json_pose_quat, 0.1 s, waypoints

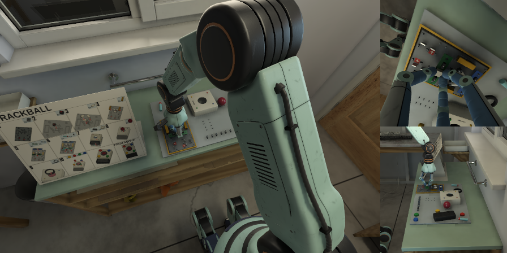R 444 124 50, -1 0 -100, 100 -1 -1, 8, tips 0 -24 146, 6 2 148, -6 2 148. Base. Head -17 57. Camera 46 189 698, 52 -16 -84, -30 -95 0
{"arm": {"position": [0.444, 0.124, 0.050], "rotation": [0.002, -0.711, -0.703, 0.004], "gripper": 0.008, "thumb": [0.000, -0.024, 0.146], "index": [0.006, 0.002, 0.148], "middle": [-0.006, 0.002, 0.148]}, "base": [0.000, 0.000, 0.000], "head": [-0.301, 0.999]}

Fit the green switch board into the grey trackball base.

{"arm": {"position": [0.446, 0.123, 0.038], "rotation": [0.002, -0.703, -0.712, 0.004], "gripper": 0.000, "thumb": [0.000, -0.020, 0.145], "index": [-0.005, -0.002, 0.142], "middle": [0.003, -0.002, 0.143]}, "head": [-0.302, 0.992]}
